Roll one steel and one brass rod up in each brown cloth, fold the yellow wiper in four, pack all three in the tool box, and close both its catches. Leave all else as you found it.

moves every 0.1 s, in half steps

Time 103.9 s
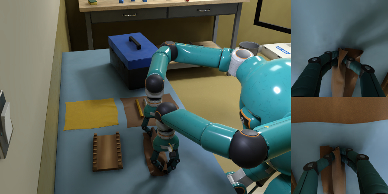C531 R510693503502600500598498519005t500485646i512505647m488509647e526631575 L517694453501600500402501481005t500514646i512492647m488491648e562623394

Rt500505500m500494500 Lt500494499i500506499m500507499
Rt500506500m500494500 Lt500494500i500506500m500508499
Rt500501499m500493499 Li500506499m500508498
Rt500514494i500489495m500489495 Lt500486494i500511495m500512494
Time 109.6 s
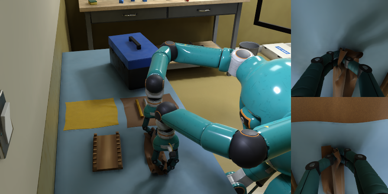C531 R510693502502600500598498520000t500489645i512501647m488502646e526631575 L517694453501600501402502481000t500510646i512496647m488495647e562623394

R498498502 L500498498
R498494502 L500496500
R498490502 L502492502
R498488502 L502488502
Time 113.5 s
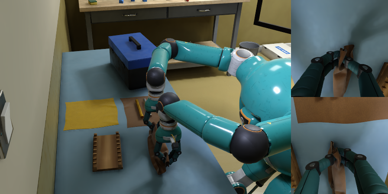C531 R511685502502600500598498519000t500489645i512501647m488502646e526628574 L519686455502600500402502481000t500510646i512496647m488496647e563619395

hold
hold
hold
hold
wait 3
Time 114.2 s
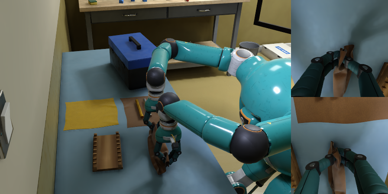C531 R511685502502600500598498519000t500489645i512501647m488502646e526628574 L519686455502600500402502481000t500510646i512496647m488496647e563619395

hold
R500500500 L498500500
R496500499500500498500 L496500499500500498500
R492502498501500496500 L492502498501500496500
R488504498501500496500 L488504498501500496500
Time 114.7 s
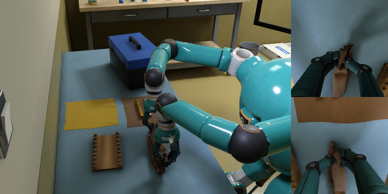C531 R510686502504600501598496519000t500489645i512501647m488502646e526628574 L518687455504600501402504481000t500510646i512496647m488496647e562620395

R486506497501500496500 L486506497501500496500
R486504499501500494500 L484504497501500494500
R484504499501500494500 L482502497501500494500
R482502497501500496500e498496487 L482500497501500496500
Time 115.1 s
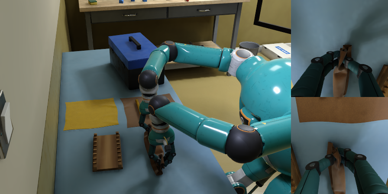C531 R507687501508600502598492519000t500489645i512501647m488502646e525629571 L515688454507600501402508481000t500510646i512496647m488496647e560621398

R482500497501500496500 L482500497501500496500
R482498497501500496500 L483500495
R482502497501500496500 L483502495501500496500
R482500497501500496500 L482500497503500496500
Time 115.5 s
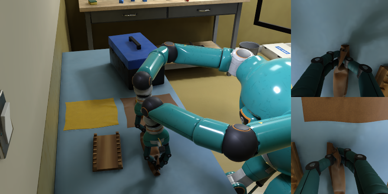C531 R502687500511599502597489519000t500489645i512501647m488502646e525629568 L511688453511599502402511481000t500510646i512496647m488496647e559622400

R484500497 L484500497503500496500
R486500497500500498500 L486498497500500498500
R486500499500500498500 L486498497500500498500
R490498498500500498500 L488498498
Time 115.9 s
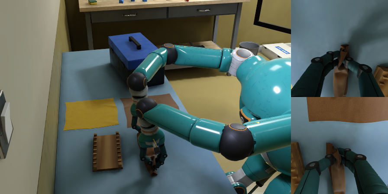C531 R499688500513599503597486519000t500489645i512501647m488502646e524630565 L508689453513599503403513481000t500510646i512496647m488496647e557624402

R492498498 L492498498
L496498499500500500500
R498498500500500500500
hold
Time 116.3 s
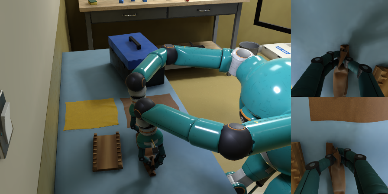C531 R499688499514599503597486519000t500489645i512501647m488502646e524630564 L507689452513599503403514481000t500510646i512496647m488496647e557624403

hold
hold
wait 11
R504498503 L504498501
R507496503 L508496502
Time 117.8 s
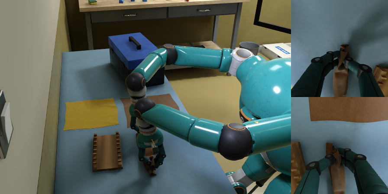C531 R499688499514599503597486519000t500489645i512501647m488502646e524630564 L507689452513599503403514481000t500510646i512496647m488496647e557624403

R514494503 L514494501
R520494504 L520494502
R526494505 L524494505
R526492505 L528492505
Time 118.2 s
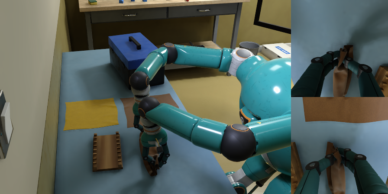C531 R503687500513599503597486520000t500489645i512501647m488502646e525630567 L511688453513599503403513481000t500510646i512496647m488496647e558623401

R526490505 L528488505500500498500
R526486505500500498500 L526486503
R522482504501500496500 L524484504501500496500
R520478504501500494500 L520480504501500496500
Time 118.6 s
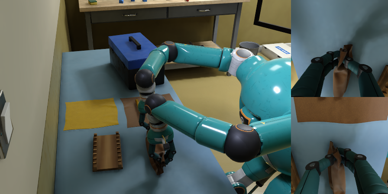C531 R508684501515599503597485519000t500489645i512501647m488502646e525629569 L516685454514599503403515481000t500510646i512496647m488496647e560621398

R517476505 L518476503501500496500
R516474503499500496500e502484502 L516476503501500494500
R516476503501500494500e504484503 L516476503501500494500e504486501
R514480503501500494500t500531480e502488500 L514478503501500496500e504484501
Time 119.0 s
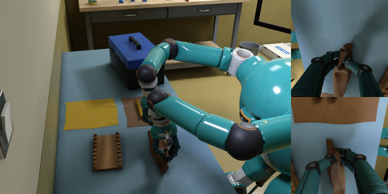C531 R512679502518598504596482519000t500489645i512501647m488502646e526626570 L520681455518598504404518481000t500510646i512496647m488496647e561619398

R511482504 L514482503501500496500e504488499
R510484502500500498500 L510486502
R506488501 L506490499500500498500
R504492501500500498500 L504492499500500498500
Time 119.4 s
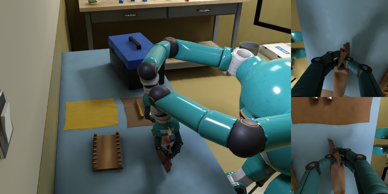C531 R514676502520598504596480519000t500489645i512501647m488501646e526625570 L522677455520598504404520481000t500510646i512496647m488496647e561617398

hold
hold
hold
L500498500
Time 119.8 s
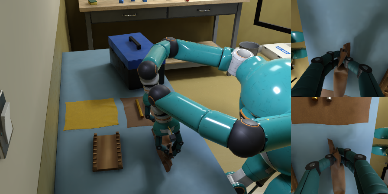C531 R514676502520598504596479519000t500489645i512501647m488501646e526625570 L522677455520598504404521481000t500510646i512496647m488496647e561617398

hold
R498500500500500498500 L498500500
R494500499501500496500 L494502499500500498500
R488504498501500494500 L488504498501500494500
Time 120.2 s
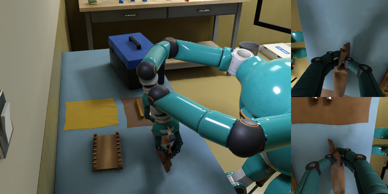C531 R513676502522597505596478519000t500489645i512501647m488501646e526625570 L522677455521598504404521481000t500510646i512496647m488496647e561617398

R480508496502500490500 L480506496502500490500
R476512495502500490500 L476510495502500488500
R474512495502500490500 L473512493502500490500
R474512495502500492500 L473510493502500492500
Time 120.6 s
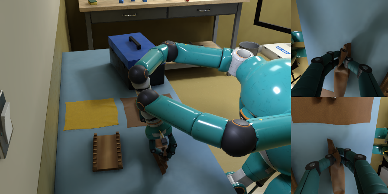C531 R509679501529596506594471519000t500489645i512501647m488501646e525628565 L517680454528596506406529481000t500510646i512496647m488496647e558621402

R474510497 L472510495
R472512497 L472512495
R472512495 L472512495
R474510495 L474510495
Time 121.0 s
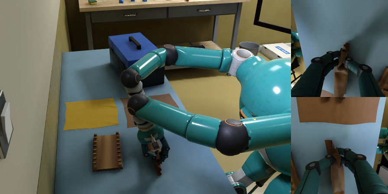C531 R503681500531595506593469519000t500489645i512501647m488501646e524630560 L511682453530595506407531482000t500510646i512496647m488496647e555623407

R478508496 L478508496
R486506497 L486504497
hold
hold
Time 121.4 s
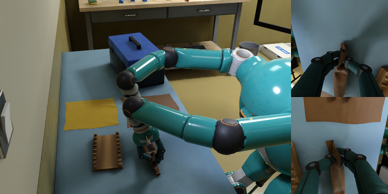C531 R500683500531595506593469519000t500489645i512501647m488501646e524631558 L508684453530595506407531482000t500510646i512496647m488496647e554624409

L500498498
hold
hold
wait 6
L502500500
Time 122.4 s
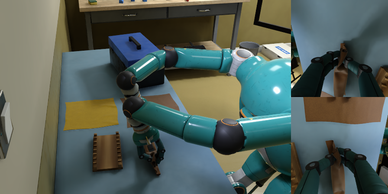C531 R500683500530595506593469519000t500489645i512501647m488501646e524631558 L508684453530595506407531481000t500510646i512496647m488496647e554624409

R504500501500500502500 L504500501500500502500
R508502502499500506500 L506502501499500506500
R509504504498500510500 L510504502498500510500
R509506504498502510500e502490523 L512506502498500510500
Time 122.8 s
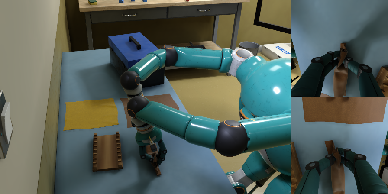C531 R501684500525597505595474519000t500489645i512501647m488501646e524631561 L509685453525597505405526481000t500510646i512496647m488496647e555624406

R510506502498500510500 L512506500498500512500
R512506502498500512500 L512508500498500512500
R514506503498500512500 L512506500498500512500
R511506504496500511500 L514506503498500512500
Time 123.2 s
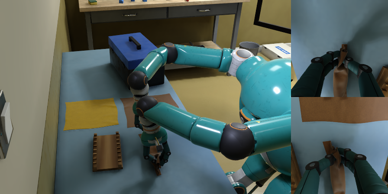C531 R504686500517598504597482519000t500489645i512501647m488501646e525629565 L512687453517599503403517481000t500510646i512496647m488496647e557623402

R512508502496500511500 L512508502498500512500
R511510504498500512500 L512510502498500512500
R509510504498500512500 L512512500498500510500
R509512504498500510500 L511512498498500510500
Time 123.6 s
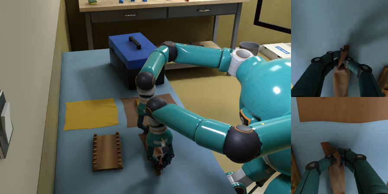C531 R506688501509600502598491519000t500489645i512501647m488501646e525629570 L514689454509600501402509481000t500510646i512496647m488496647e560622399

R507514503498500510500 L507514497498500510500
R505512505498500508500 L505514497498500508500
R503510505499500506500 L506512499499500506500
R502508502499500506500 L504508499499500506500
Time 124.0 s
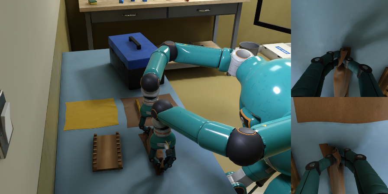C531 R506691502503600501598497520000t500489645i512501647m488501646e526630573 L515692453503600500402503481000t500510646i512496647m488497647e561623396

R502506502 L502504498
hold
L500502498
hold
L500500498
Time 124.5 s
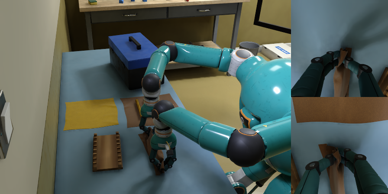C531 R507691502502600500598498520000t500489645i512501647m488501646e526630573 L515692453502600500402502481000t500510646i512496647m488497647e561623396

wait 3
R500502500t500530481i500475484m500478486 L500502498t500467479i500526485m500525485
Rt500520488i500487491m500489492 Lt500478487i500515491m500514491e502496498
Rt500501497i500507498m500508499 Lt500499496i500495497m500494497
Rt500488501i500520500m500520501 Lt500513499i500483499m500482499
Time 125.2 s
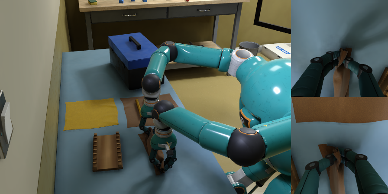C531 R507692502502600500598498520000t500489645i512502646m488502645e526631573 L515692453501600500402502481000t500510646i512495647m488496647e561622396

Rt500485502i500522501m500522502 Lt500516500i500481500m500480500
Rt500485502i500519501 Lt500516501i500483501
Rt500494500i500508500m500507500 Lt500507501i500493501m500493501
Rt500499500i500501500 Lt500501500
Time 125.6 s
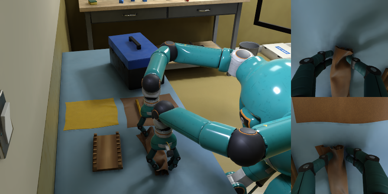C531 R507692502502600501598498520032t500475645i512524646m488524647e526631573 L515693453502600500402502481033t500526645i512476646m488476646e562622396

Li500501500m500501500
Rt500501500 Lt500498500m500501500
hold
Lt500496499i500504499m500503499
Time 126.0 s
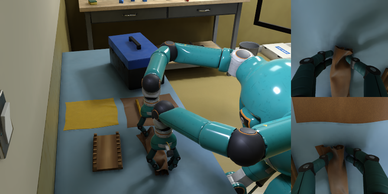C531 R507692502502600500598498520031t500475645i512523647m488523646e526631573 L515693453502600500402502481031t500524645i512477647m488477646e562622396

Lt500491497i500508498m500507498
Lt500490497i500509498m500509498
Lt500494499i500505499m500505499
Lt500499500m500502500
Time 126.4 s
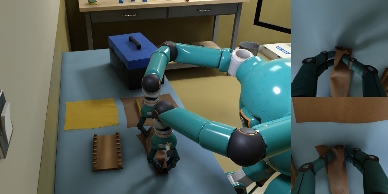C531 R507692502502600500598498520031t500476645i512523647m488523646e526631573 L515693453502600500402502481014t500515643i512484645m488484645e562622396

R500498500 L500498500t500502502i500500501m500500501
R500492502 L500492498i500499501m500499501
R499486504 L500486498t500503501m500499501
R499478506 L501478494t500501501
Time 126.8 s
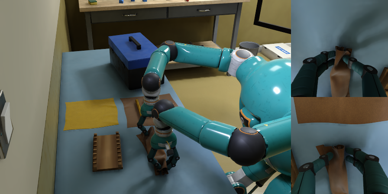C531 R507690502502600501598498520031t500476645i512523647m488523646e526630574 L515691453502600500402502481016t500517644i512484646m488484646e562622396

R499470506 L501472494t500507501i500493501m500494501
R499466504 L501468496m500494501
R500468502 L500468500
R500472498e502480498 L500470502
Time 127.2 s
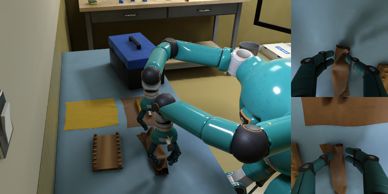C531 R506684503502600500598498520031t500476645i512523647m488523646e526627574 L515685452502600500402502481028t500523645i512478646m488478647e563619395

R501474494 L499474504
R501480494 L499480504
R501488496 L499488504
L500494502
